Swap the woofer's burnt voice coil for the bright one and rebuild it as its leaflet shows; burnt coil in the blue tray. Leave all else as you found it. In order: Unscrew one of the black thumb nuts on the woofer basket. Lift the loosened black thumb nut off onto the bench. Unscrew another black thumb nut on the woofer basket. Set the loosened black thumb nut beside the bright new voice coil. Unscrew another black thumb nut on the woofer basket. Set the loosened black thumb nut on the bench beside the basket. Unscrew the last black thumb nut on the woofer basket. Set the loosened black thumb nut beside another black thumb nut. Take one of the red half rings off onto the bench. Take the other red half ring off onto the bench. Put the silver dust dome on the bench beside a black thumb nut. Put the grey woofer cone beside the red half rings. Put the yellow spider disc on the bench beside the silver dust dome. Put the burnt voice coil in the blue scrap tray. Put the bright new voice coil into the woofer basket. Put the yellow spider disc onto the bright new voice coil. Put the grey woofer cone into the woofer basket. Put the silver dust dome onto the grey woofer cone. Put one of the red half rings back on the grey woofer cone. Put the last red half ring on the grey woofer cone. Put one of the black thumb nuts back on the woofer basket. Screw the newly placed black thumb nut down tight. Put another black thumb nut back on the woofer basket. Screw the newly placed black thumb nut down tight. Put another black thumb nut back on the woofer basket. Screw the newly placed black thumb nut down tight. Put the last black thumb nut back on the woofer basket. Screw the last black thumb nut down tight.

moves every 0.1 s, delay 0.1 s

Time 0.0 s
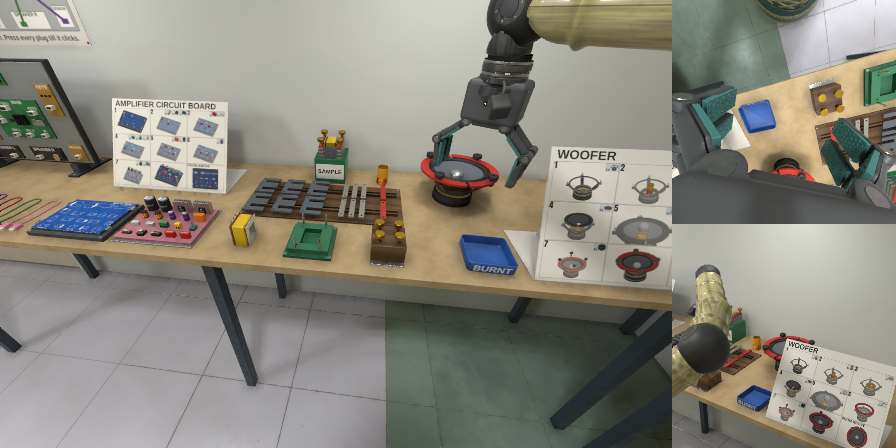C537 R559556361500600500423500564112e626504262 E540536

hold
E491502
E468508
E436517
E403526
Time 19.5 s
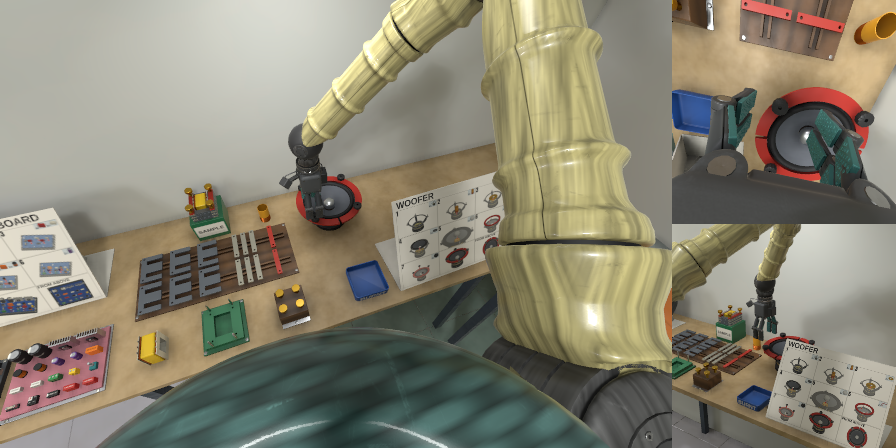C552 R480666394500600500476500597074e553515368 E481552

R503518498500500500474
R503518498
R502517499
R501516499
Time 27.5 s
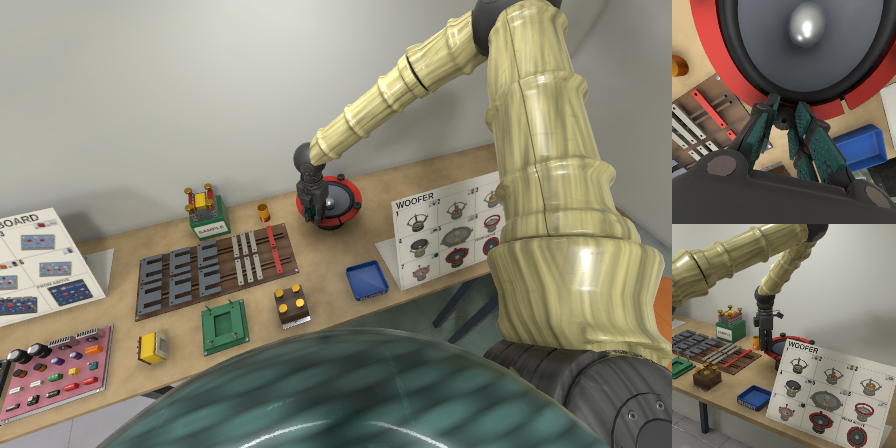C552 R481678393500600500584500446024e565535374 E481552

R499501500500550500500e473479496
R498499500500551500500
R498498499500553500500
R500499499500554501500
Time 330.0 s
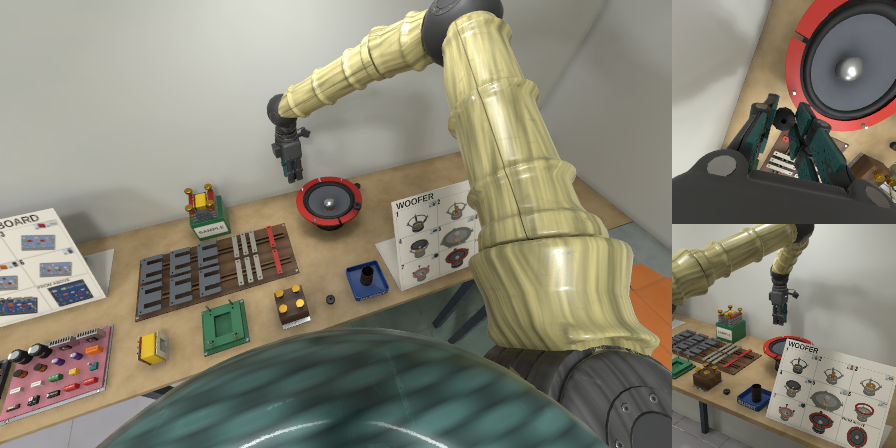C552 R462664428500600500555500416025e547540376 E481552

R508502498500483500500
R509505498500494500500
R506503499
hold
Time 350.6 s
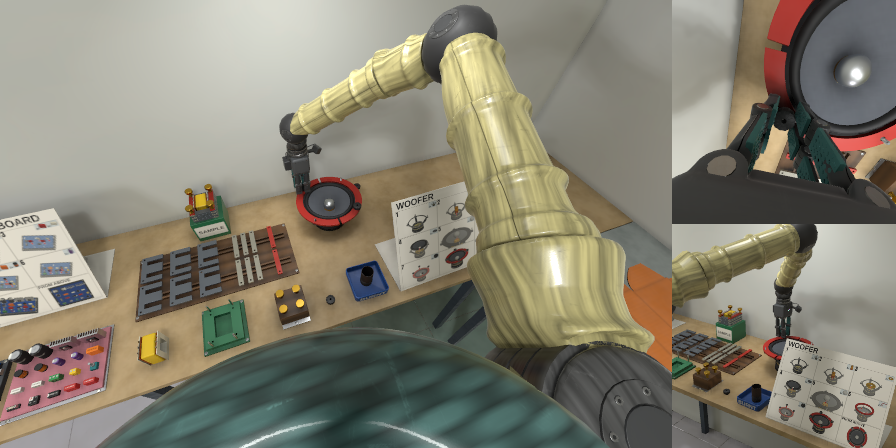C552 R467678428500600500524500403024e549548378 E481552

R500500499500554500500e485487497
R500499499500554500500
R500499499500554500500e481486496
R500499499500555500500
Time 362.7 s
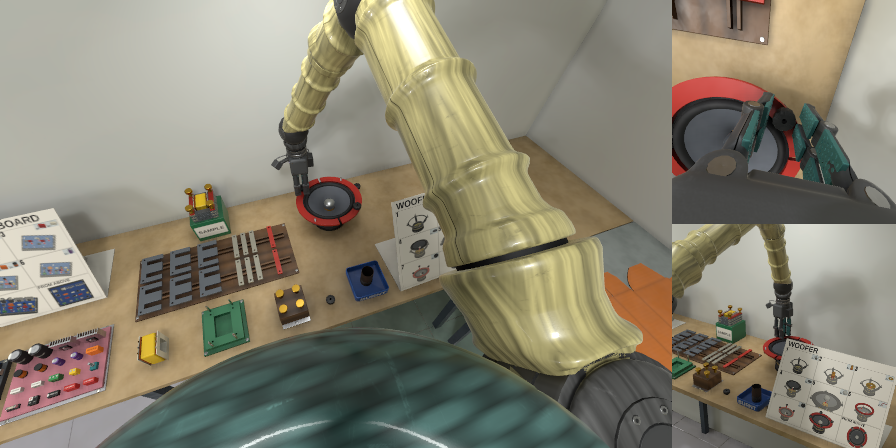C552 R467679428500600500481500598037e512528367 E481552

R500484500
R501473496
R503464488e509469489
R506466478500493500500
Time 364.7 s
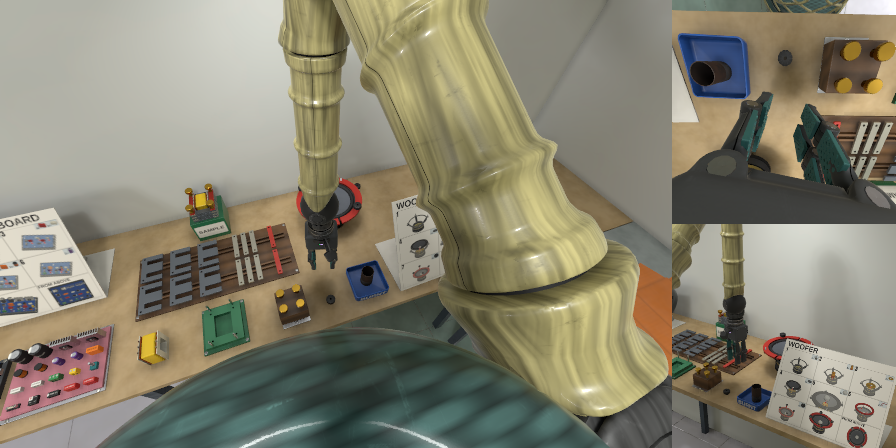C552 R490676350499600500400499490040e494499342 E481552

Re507500505
R500500501499500500500
hold
R500500500
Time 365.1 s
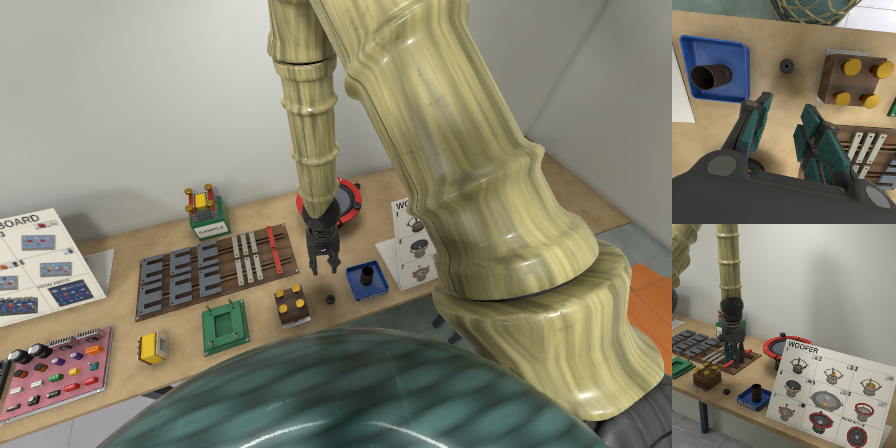C552 R490677348500600500401500487040e493499342 E481552

hold
hold
Re501500501
Re502500501
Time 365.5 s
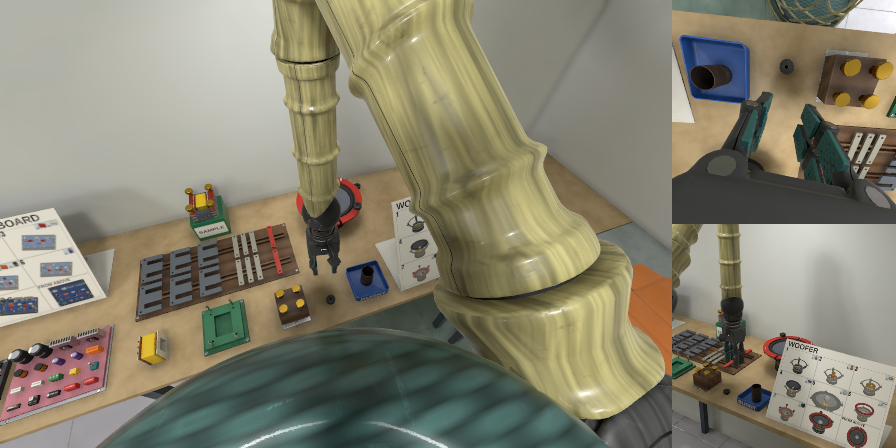C552 R491677348500600500401500487040e493499342 E481552

Re502500501
hold
Re501500501
Re502500501
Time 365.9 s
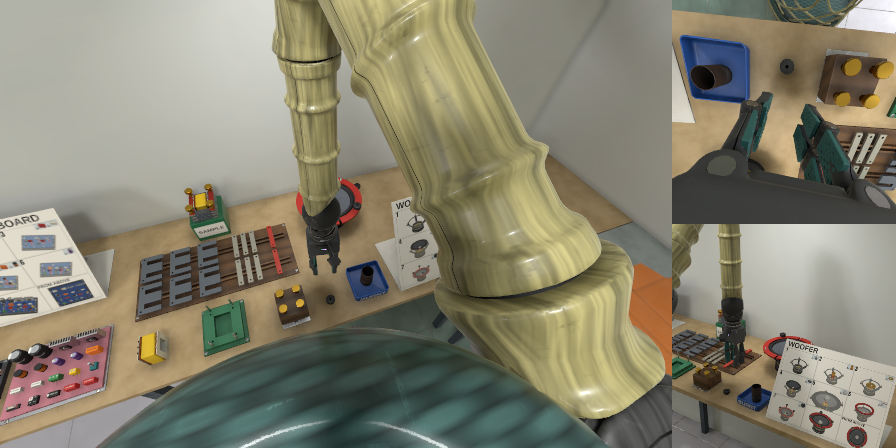C552 R491677348500600500401500487040e494499342 E481552

hold
Re502500501
hold
Re501500501
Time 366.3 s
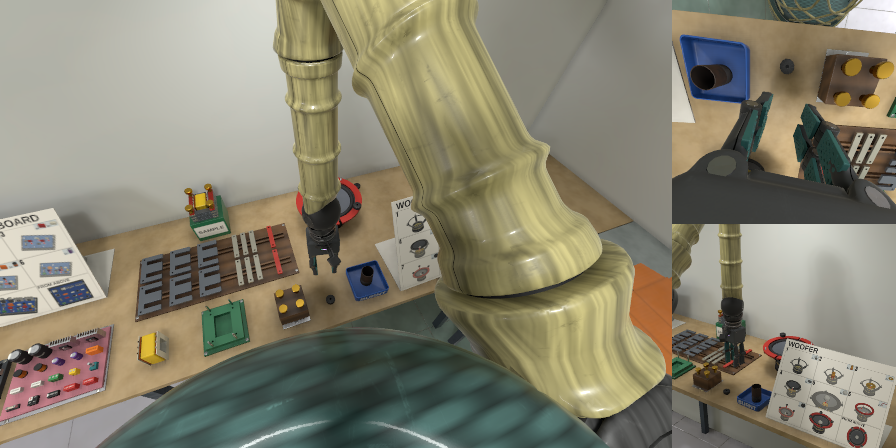C552 R491677348500600500401500487040e495499343 E481552

R502506490500493500500e502505506
R507516474500479500500e499515511
R510527464501476499500e495528517
R509533470500487500500e494536521
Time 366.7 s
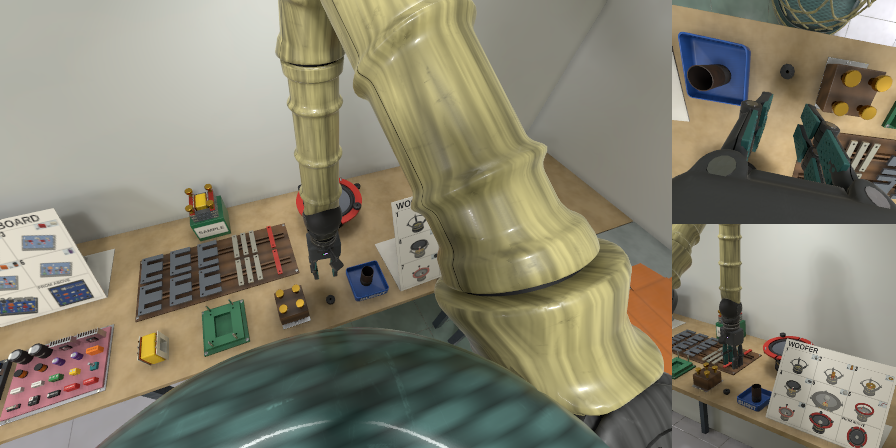C552 R492680344500600499404499474040e494502345 E481552

R506532481e495536520
R502526491500500500500e496529515
R501516497
hold
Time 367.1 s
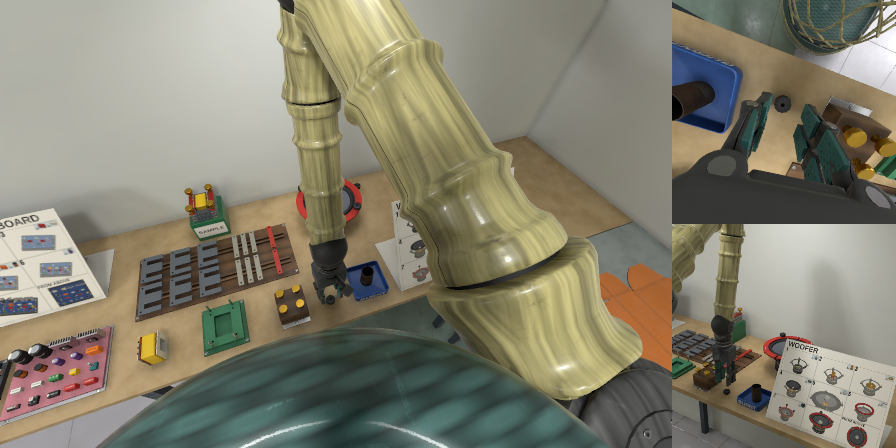C552 R494694334500600500407500463040e492517353 E481552

R500501499
hold
hold
hold
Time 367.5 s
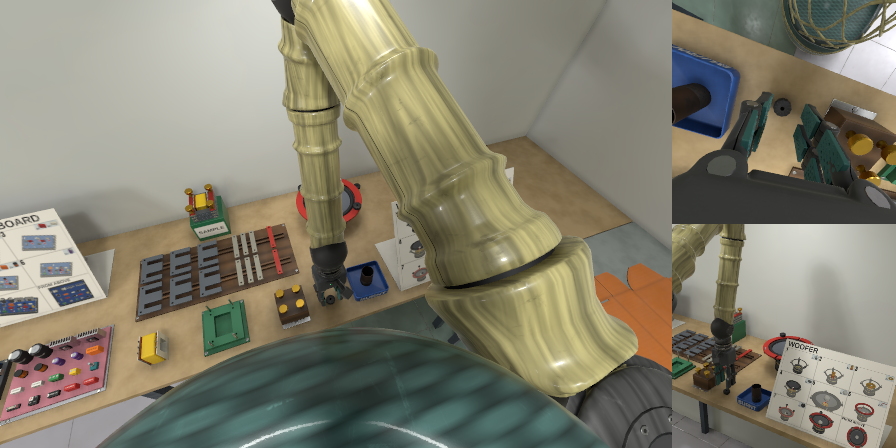C552 R495695334500600500407500463040e492519354 E481552

R500506500
R500514501
R500520502
R501521501
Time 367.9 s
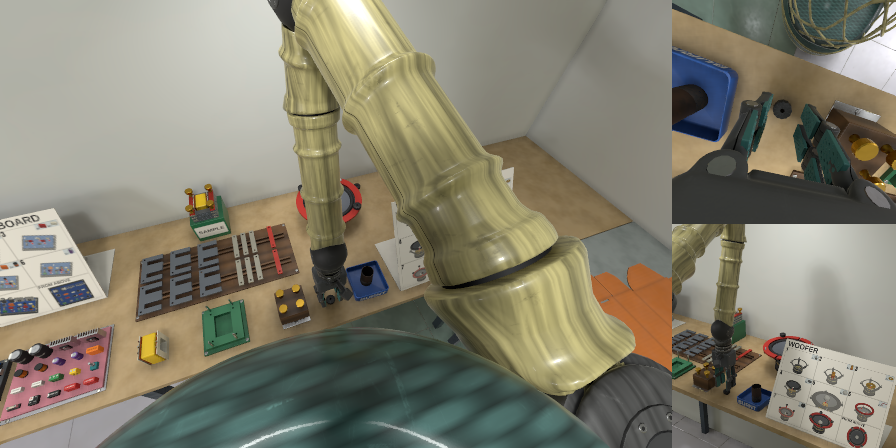C552 R495698335500600500407500463040e491522356 E481552

R501516500
R500510499
R499504499
hold
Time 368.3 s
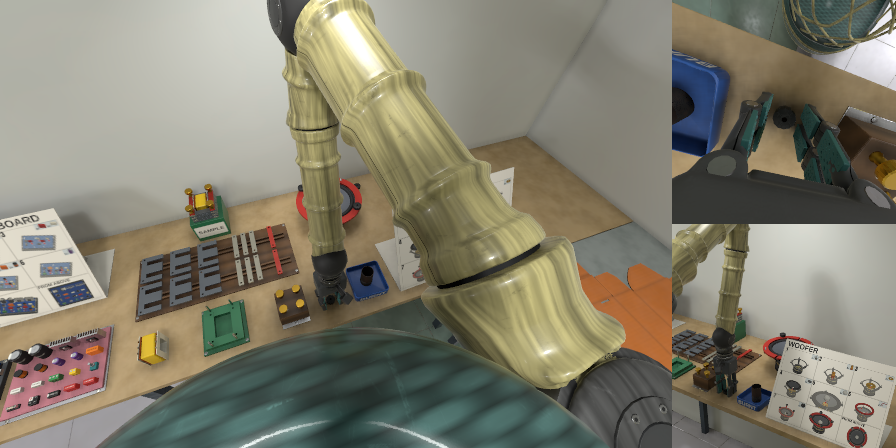C552 R495706335500600500407500463040e491530359 E481552

R500500500
R500500500500500500479
hold
hold
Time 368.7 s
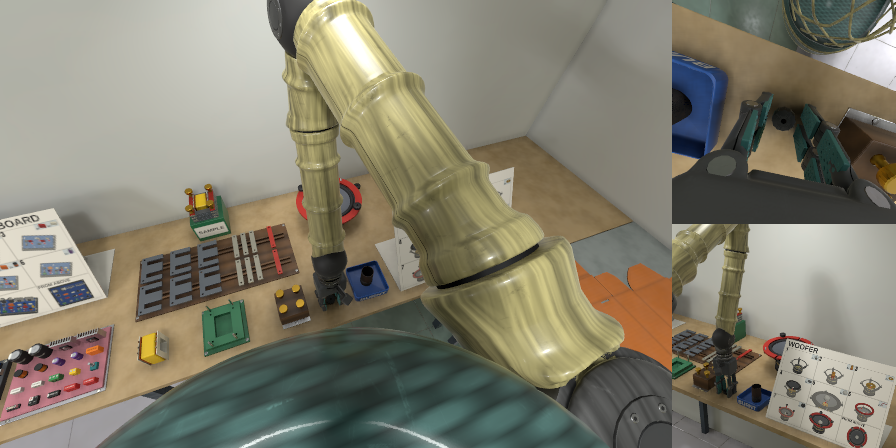C552 R495706335500600500407500463036e491530359 E481552

hold
hold
hold
R500500500500500500495
hold
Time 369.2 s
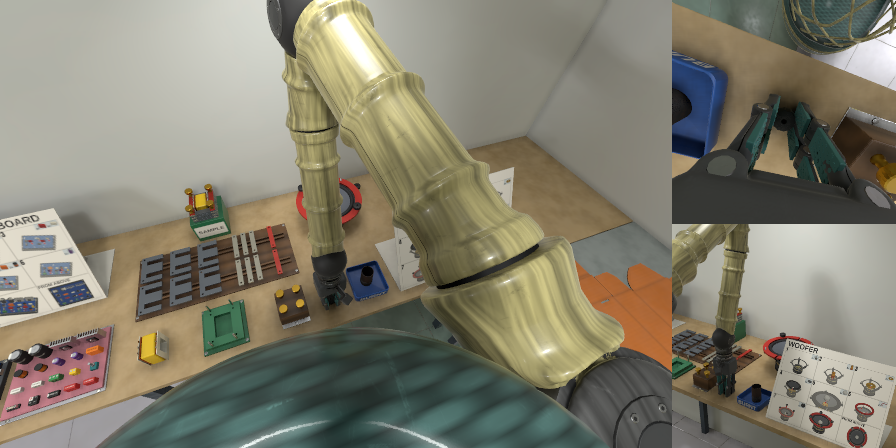C552 R495706335500600500407500463023e491530359 E481552

hold
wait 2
R500489499
R500476500
R499463504
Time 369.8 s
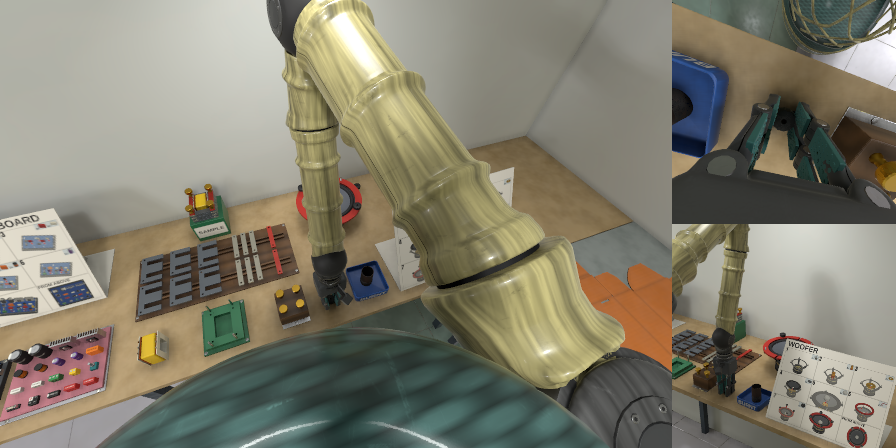C552 R495704335500600500407500463023e491528358 E481552

R498456509500499500500
R496459515500491500500
R494467521500481499500
R493476523500472499500
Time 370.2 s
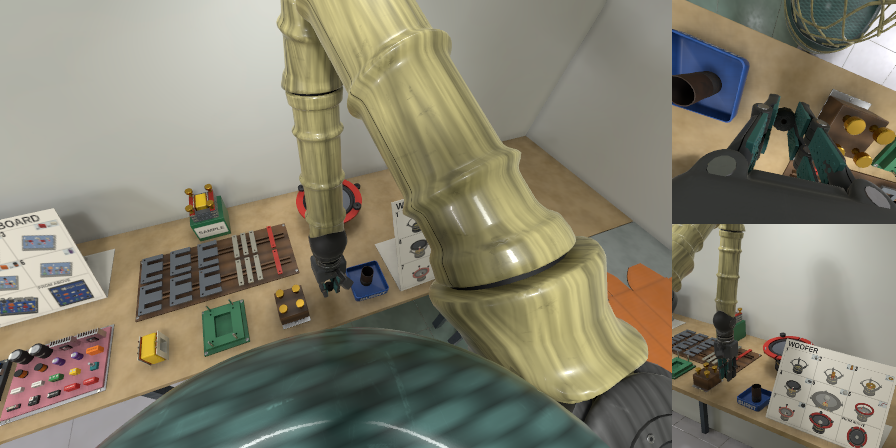C552 R494687339500600500409500458023e493509350 E481552

R493483523500465500500
R493487526500461500500
R494488528500461500500
R492489530501461500500
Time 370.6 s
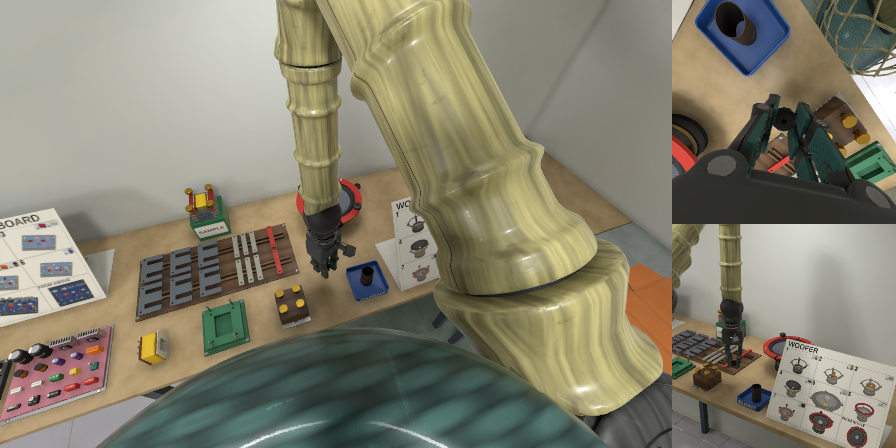C552 R490678351500600500447500415023e496499344 E481552

R491490532501462500500
R491490533501462500500
R491490533500461500500
R492491533500462500500
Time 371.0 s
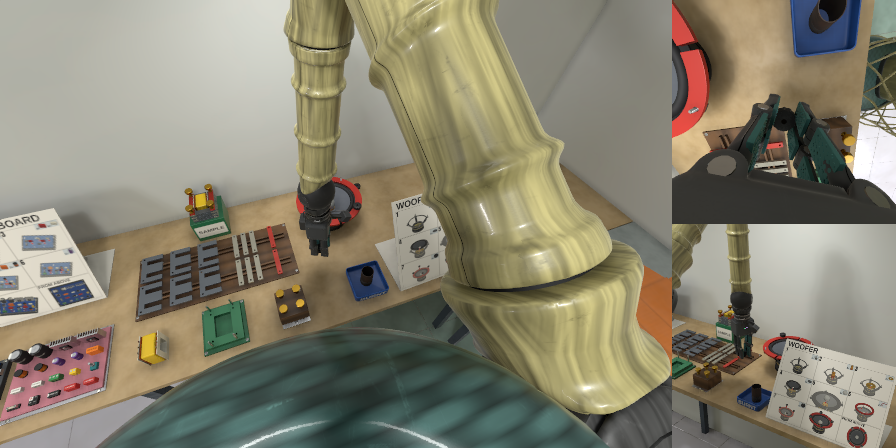C552 R487673365500600500505500400023e505498347 E481552

R492491533501462500500
R491490533501462500500
R491490532500462500500e536508517
R492492531500463500500e536511517
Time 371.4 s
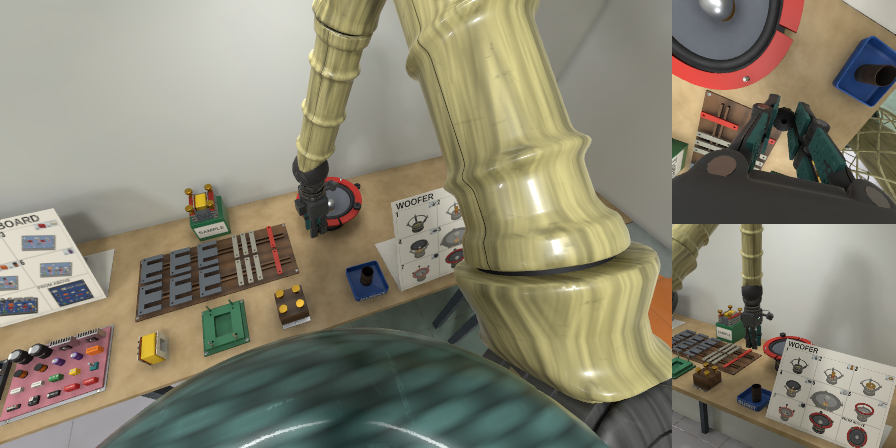C552 R483670378500600500554500416023e516499353 E481552

R493493528501466500500e535513516
R494493521501474500500e528511512
R496495514500484500500e518508508
R497498506500492500500e508504504
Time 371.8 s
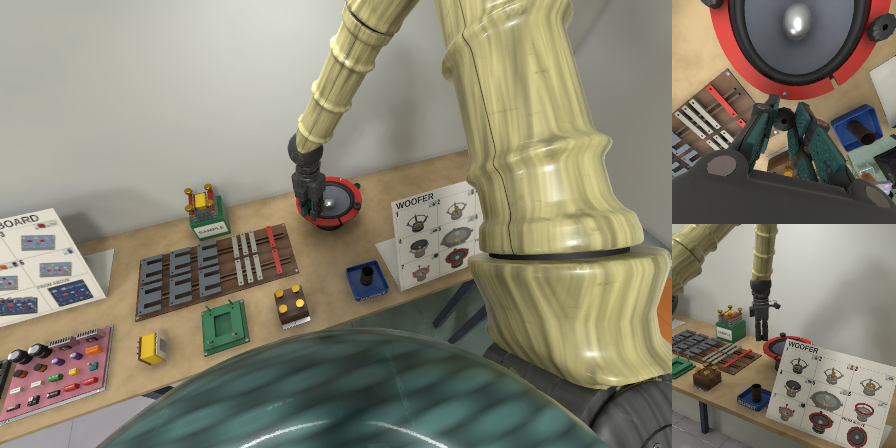C552 R479666390500600500589500454023e532504360 E481552

Re502501501
hold
R500499500
R501500500
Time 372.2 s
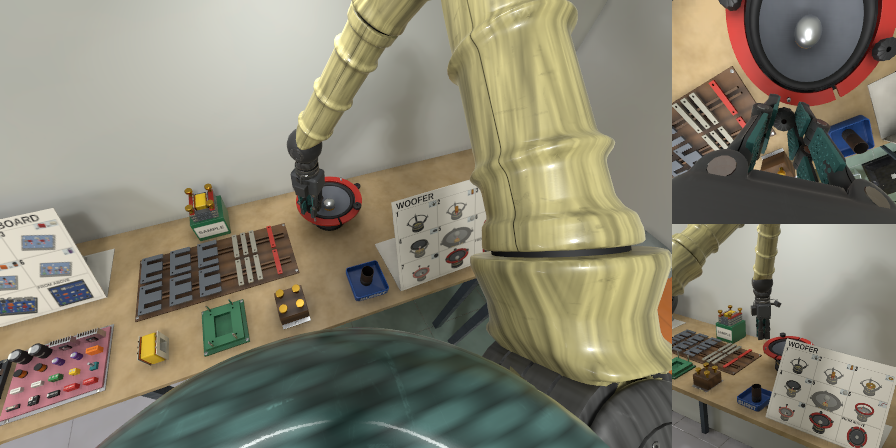C552 R479666392500600500591500458023e533505360 E481552

R503504502
R505510503
R505515503
R503519503
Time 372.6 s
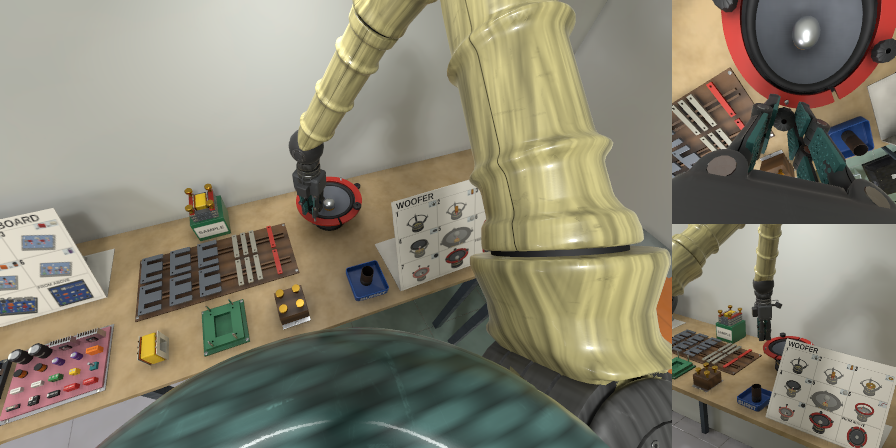C552 R480668392500600500591500458023e533506362 E481552

R501517501
R500511500
R500505499
hold
